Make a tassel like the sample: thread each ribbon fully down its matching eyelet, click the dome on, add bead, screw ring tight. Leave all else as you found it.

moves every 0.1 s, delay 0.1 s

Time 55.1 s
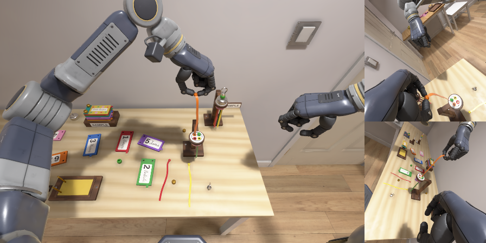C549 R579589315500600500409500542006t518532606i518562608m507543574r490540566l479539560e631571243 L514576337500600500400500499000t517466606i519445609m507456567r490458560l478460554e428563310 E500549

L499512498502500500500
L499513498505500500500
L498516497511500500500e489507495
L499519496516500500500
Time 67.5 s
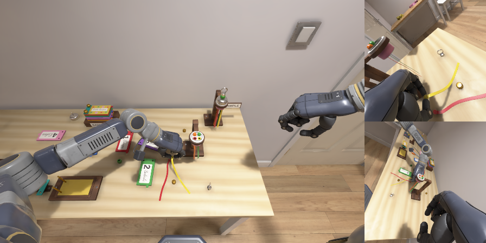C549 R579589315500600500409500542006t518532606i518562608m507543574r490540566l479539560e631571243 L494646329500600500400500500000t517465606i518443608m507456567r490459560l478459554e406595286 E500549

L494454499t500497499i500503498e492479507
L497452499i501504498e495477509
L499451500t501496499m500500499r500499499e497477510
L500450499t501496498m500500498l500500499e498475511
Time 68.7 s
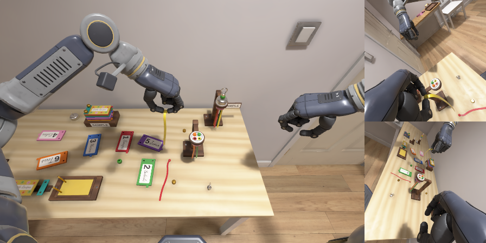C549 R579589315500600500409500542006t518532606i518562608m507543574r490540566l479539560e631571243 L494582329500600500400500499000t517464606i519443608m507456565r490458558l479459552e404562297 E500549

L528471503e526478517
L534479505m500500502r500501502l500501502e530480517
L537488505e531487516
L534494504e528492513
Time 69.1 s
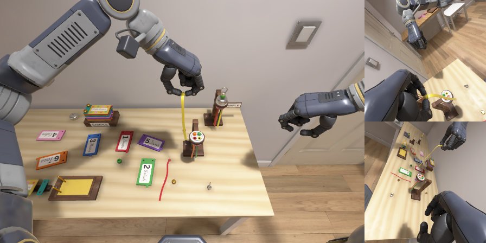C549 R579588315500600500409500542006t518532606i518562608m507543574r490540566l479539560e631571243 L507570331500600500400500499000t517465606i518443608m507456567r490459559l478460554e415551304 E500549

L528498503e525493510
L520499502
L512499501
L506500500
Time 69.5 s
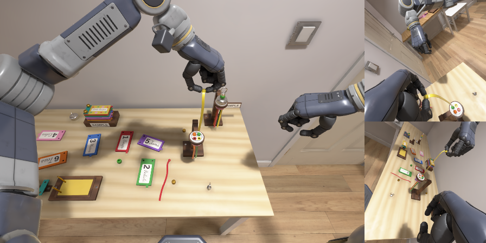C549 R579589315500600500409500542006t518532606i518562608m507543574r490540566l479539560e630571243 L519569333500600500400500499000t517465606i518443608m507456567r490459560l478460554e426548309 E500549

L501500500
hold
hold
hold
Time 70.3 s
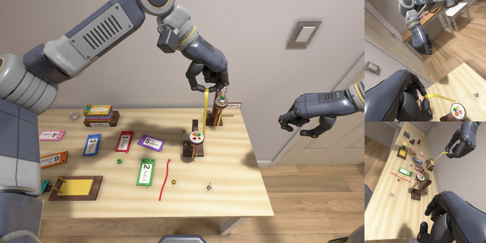C549 R579589315500600500409500542006t518532606i518562608m507543574r490540566l479539560e631571243 L520570333500600500400500499000t517465606i518443608m507456567r490459560l478460554e428548310 E500549

hold
hold
hold
hold
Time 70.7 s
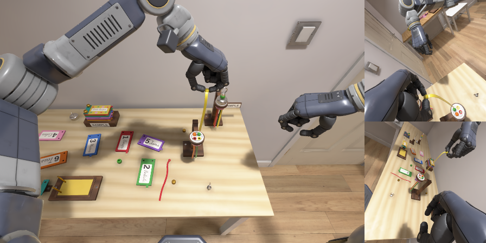C549 R579589315500600500409500542006t518532606i518562608m507543574r490540566l479539560e631571243 L520569333500600500400500499000t517465606i518443608m507456567r490459560l478460554e428548310 E500549

hold
hold
hold
hold
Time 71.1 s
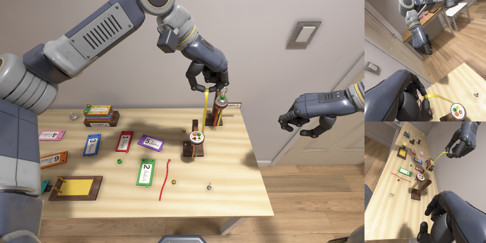C549 R579589315500600500409500542006t518532606i518562608m507543574r490540566l479539560e631571243 L520569333500600500400500499000t517465606i518443608m507456567r490459560l478460554e428548310 E500549

hold
hold
hold
hold
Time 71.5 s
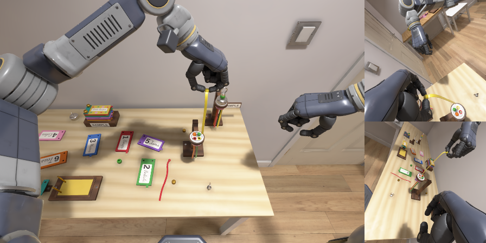C549 R579589315500600500409500542006t518532606i518562608m507543574r490540566l479539560e631571243 L520569333500600500400500499000t517465606i518443608m507456567r490459560l478460554e428548310 E500549

hold
hold
hold
hold
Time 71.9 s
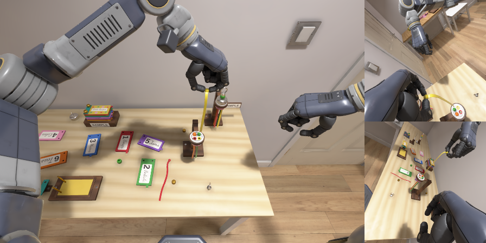C549 R579589315500600500409500542006t518532606i518562608m507543574r490540566l479539560e631571243 L520569333500600500400500499000t517465606i518443608m507456567r490459560l478460554e428548310 E500549

hold
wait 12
L498500498
hold
L498501499
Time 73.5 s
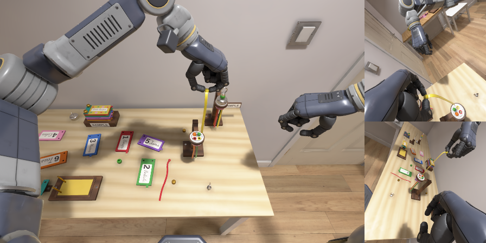C549 R579589315500600500409500542006t518532606i518562608m507543574r490540566l479539560e631571243 L520570333500600500400500499000t517465606i518443608m507456567r490459560l478460554e427548310 E500549

L497502499
L497503499
L497503499
L497504499
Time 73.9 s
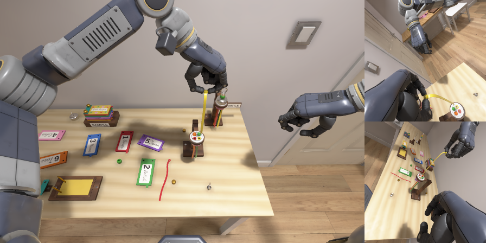C549 R579589315500600500409500542006t518532606i518562608m507543574r490540566l479539560e631571243 L519571333500600500400500499000t517465606i518443608m507456567r490459560l478460554e427549310 E500549

L497505499
L498506499
L498506499
L499507499
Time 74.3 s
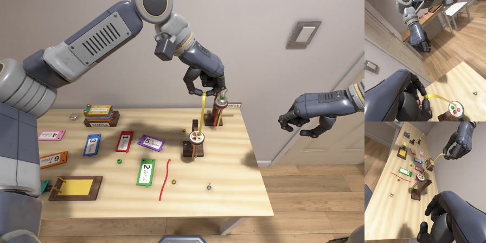C549 R579589315500600500409500542006t518532606i518562608m507543574r490540566l479539560e631571243 L519573333500600500400500499000t517465606i518443608m507456567r490459560l478460554e426550309 E500549

L499509499
L499510499
L499510499
L499512498502500500500
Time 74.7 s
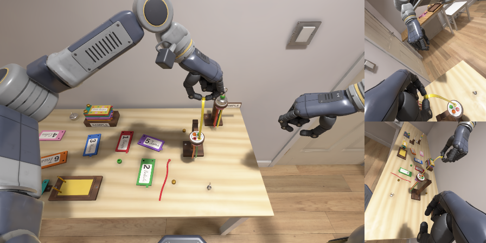C549 R579589315500600500409500542006t518532606i518562608m507543574r490540566l479539560e631571243 L519577333500600500400500499000t517465606i518443608m507456567r490459560l478460554e425553309 E500549

L499514497505500500500e494505498
L498517497510500500500e490502496
L498520496516500500500
L499523495519500500500
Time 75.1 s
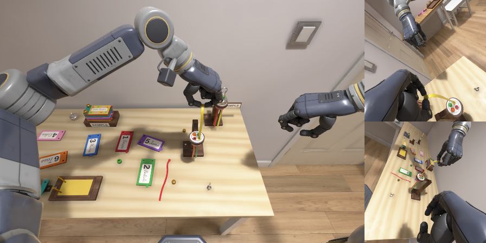C549 R579589315500600500409500542006t518532606i518562608m507543574r490540566l479539560e631571243 L518584333499600508400500499000t517465606i518443608m507456567r490459560l478460554e422555308 E500549

L500525495519500500500
L499527495519500499500
L499528494519500499500e490506496
Re500500501 L499527494519500500500e494507497
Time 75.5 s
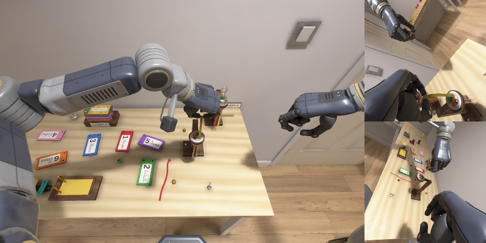C549 R579588315500600500409500542006t518532606i518562608m507543574r490540566l479539560e631571243 L519595333499593537400500499000t517465606i518443608m507456567r490459560l478460554e417558306 E500549

L499526494519500500500
L499524494519500500500
L499522495518500500500
L500517496516500500500
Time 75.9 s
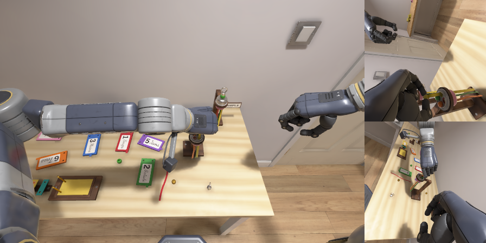C549 R579588315500600500409500542006t518532606i518562608m507543574r490540566l479539560e631571243 L519606331499579561400500499000t517465606i518443608m507456567r490459560l478460554e415564305 E500549

L500512496513500500500
L499508497509500500500
L499505498505500500500
hold
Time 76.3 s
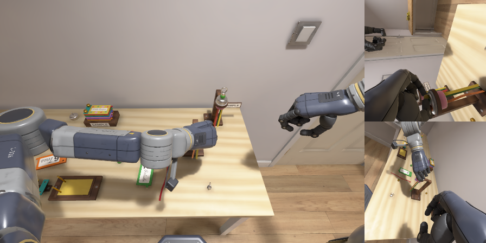C549 R579588315500600500409500542006t518532606i518562608m507543574r490540566l479539560e631571243 L519612330499566575400500499000t517465606i518443608m507456567r490459560l478460554e416575303 E500549

hold
Lt501497498
Lt501496498
Lm500500499
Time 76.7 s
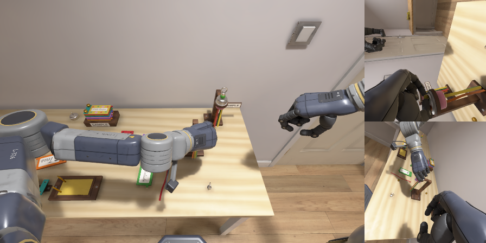C549 R579588315500600500409500542006t518532606i518562608m507543574r490540566l479539560e631571243 L519612330500564577400500499000t517465606i518443608m507456567r490459560l478460554e416576303 E500549

Li500503499r500499499l500499499
Lt501496498m500499498r500499498l500499498
hold
hold
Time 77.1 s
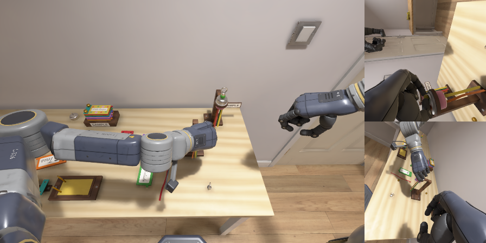C549 R579588315500600500409500542006t518532606i518562608m507543574r490540566l479539560e631571243 L519612330500564577400500499000t518464606i518443608m507456566r490458559l478459553e416576303 E500549

Lm500500499
hold
hold
hold
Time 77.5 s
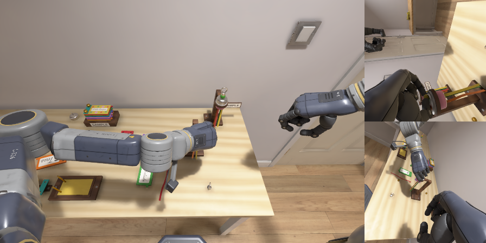C549 R579588315500600500409500542006t518532606i518562608m507543574r490540566l479539560e631571243 L519612330500564577400500499000t518464606i518443608m507455565r490458558l478459553e416576303 E500549

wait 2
Lr500500499
Lt500498499i500502499
Lt500501500i500499500r500500501
Lt500502500i500498500r500500501
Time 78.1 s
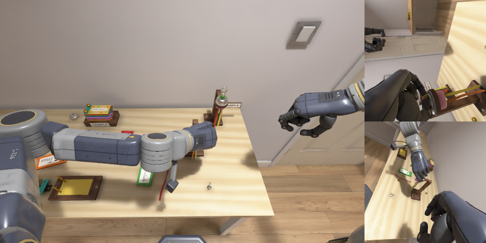C549 R579588315500600500409500542006t518532606i518562608m507543574r490540566l479539560e631571243 L519612330500564577400500499000t518464606i518443608m507455565r490458557l478459553e416576303 E500549

Lt500503500i499497500
Lt500503500i499497500
hold
Lt500500501i499497500m500501502r500501502l500500502
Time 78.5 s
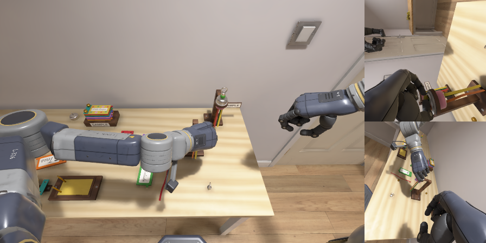C549 R579588315500600500409500542006t518532606i518562608m507543574r490540566l479539560e631571243 L519613330499565576400500499004t518468606i518441607m507455565r490458558l478459553e416576303 E500549

Li500498500m500501505l500500503
Lm499501507l501502505
Lm499500506r500500502
Lm500500504l501501503
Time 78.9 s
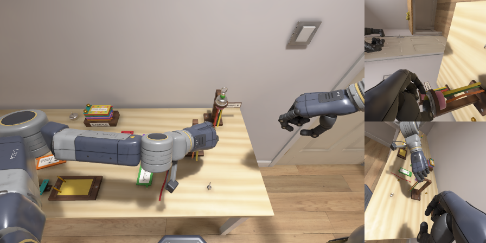C549 R579588315500600500409500542006t518532606i518562608m507543574r490540566l479539560e631571243 L519613330499565576400500499005t517468607i518438607m507457570r490459560l478460556e416576303 E500549

Lr500500502l500500502
Lt500501500r500500502
Lm500500501
Lr500500502
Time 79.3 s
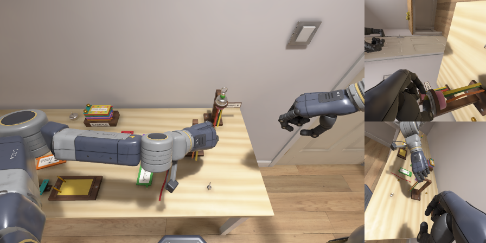C549 R579588315500600500409500542006t518532606i518562608m507543574r490540566l479539560e631571243 L519613330499565576400500499006t518468607i518438608m507457573r490459563l478461559e416576303 E500549

hold
Lr500500502
Lr500501501
Lr500501501
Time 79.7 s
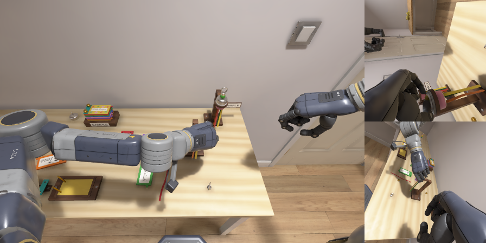C549 R579588315500600500409500542006t518532606i518562608m507543574r490540566l479539560e631571243 L519613330499565576400500499006t517468607i518438608m507457574r490459565l478461559e416576303 E500549

L499496498
L499487494
L496482488499500500500i500499500e499485503
L489484482495501500500
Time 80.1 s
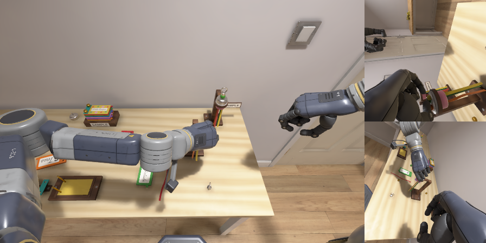C549 R579588315500600500409500542006t518532606i518562608m507543574r490540566l479539560e631571243 L519610329499565576400500499006t517469607i518438608m507457574r490460566l478461559e416574303 E500549

L479493478489501500500t500503500i499498500
L468510475483502501500
L463527481478504501500t500502500
L467540497475504501500i500499500
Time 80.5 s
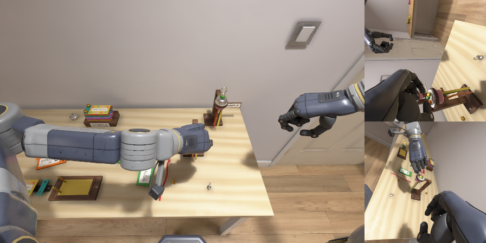C549 R579589315499600500409500542006t518532606i518562608m507543574r490540566l479539560e630571243 L510609320500576565400499501009t517471607i518436608m507457574r490460566l478461559e407568299 E500549

L474548513475503502500
L479551523476503502500
L481551526477502501500
L482550525478502501500
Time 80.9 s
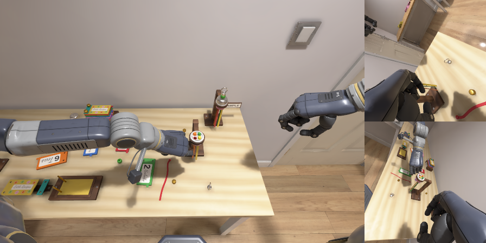C549 R579589315500600500409500542006t518532606i518562608m507543574r490540566l479539560e631571244 L498630323501594533400498507010t517471607i518435608m507457574r490460566l478461559e399563292 E500549

L484545520480503501500
L488534515485503501500
L492522509490502501500
L497509504496501500500
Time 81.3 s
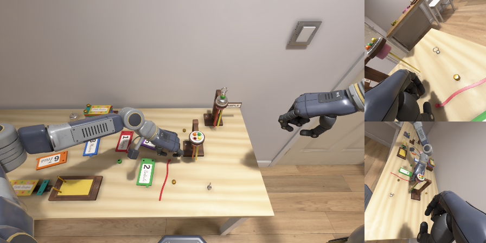C549 R579589315500600500409500542006t518532606i518562608m507543574r490540566l479539560e631571243 L491650331500600504401500511010t517471607i518435608m507457574r490460566l478461559e404578294 E500549

L499501500
hold
hold
L500510500
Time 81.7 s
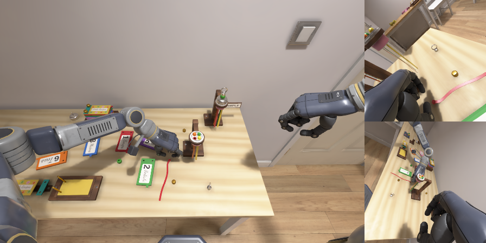C549 R579589315500600500409500542006t518532606i518562608m507543574r490540566l479539560e631571243 L491652332500600500401500512010t517471607i518435608m507457574r490460566l478461559e405580294 E500549

L501519501
L501521501e507510501
L500519500
L500516500
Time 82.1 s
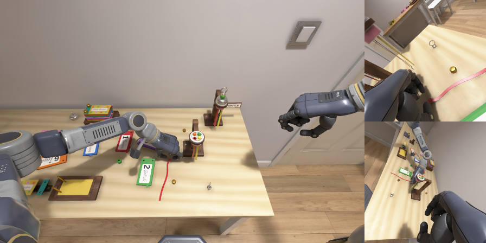C549 R579589315500600500409500542006t518532606i518562608m507543574r490540566l479539560e631571243 L491659333500600500401500512010t517471607i518435608m507457574r490460566l478461559e407584294 E500549

L499513499
L499507499
hold
Lt500495500i500504501
